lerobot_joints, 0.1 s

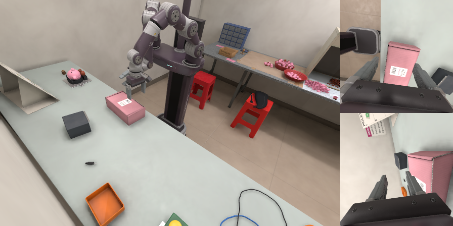R joints -36 8 83 88 40 -71 -91, 452 -77 181, 95 -8 -30, -30 2 -95, 50. L joints -12 39 13 89 0 40 -82, 495 99 186, -1 1 -100, 100 -7 -1, 94. Torso joints 776. Base. Camera 1021 692 739, -64 -41 -66, -62 78 12
{"right_j1.pos": -35.6, "right_j2.pos": 7.7, "right_j3.pos": 83.1, "right_j4.pos": 88.0, "right_j5.pos": 40.4, "right_j6.pos": -71.5, "right_j7.pos": -91.0, "right_grip.pos": 54, "left_j1.pos": -11.8, "left_j2.pos": 38.6, "left_j3.pos": 12.5, "left_j4.pos": 89.1, "left_j5.pos": -0.4, "left_j6.pos": 40.2, "left_j7.pos": -81.9, "left_grip.pos": 100, "t1.pos": 775.7, "forward.pos": 0.0, "left.pos": 0.0, "turn_left.pos": 0.0}

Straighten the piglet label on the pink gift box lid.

{"done": true}
